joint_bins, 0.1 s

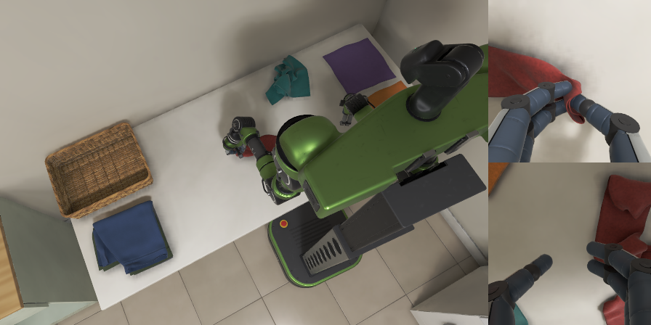R joints -2 -19 105 -26 -53 -137, 393 -246 102, 0 0 -100, -86 51 0, 39, tips 0 -28 145, 12 27 147, -12 27 147. L joints 2 2 77 -34 -80 -86, 460 275 51, -1 -12 -99, 0 99 -12, 0, tips 0 5 144, 12 -6 146, -12 -5 147. Torso joints 814. Base. Camera -159 455 1560, 34 -12 -93, -40 -92 -3

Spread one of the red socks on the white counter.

128 128 128 128 128 128 79 128 128 128 128 128 128 128 128 128 132 129 125 131 131 125 0 128 128 128 128 128 128 128 128 128 128 128 128 128
